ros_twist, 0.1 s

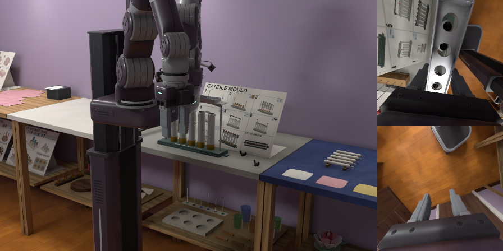R 299 -388 315, 0 0 -100, 42 91 0, 47. L 4 378 242, 0 -1 -100, -17 -99 1, 54. Base. Camera 823 -1442 649, -40 88 -26, 91 42 1

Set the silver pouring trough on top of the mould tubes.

right_twist: {linear: {x: 0.000, y: 0.000, z: 0.000}, angular: {x: 0.00, y: 0.00, z: 0.00}}
right_gripper: {position: 0.047}
left_twist: {linear: {x: 0.001, y: 0.000, z: -0.017}, angular: {x: 0.00, y: 0.00, z: 0.00}}
left_gripper: {position: 0.044}
cmd_vel: {linear: {x: 0.000, y: 0.000}, angular: {z: 0.00}}
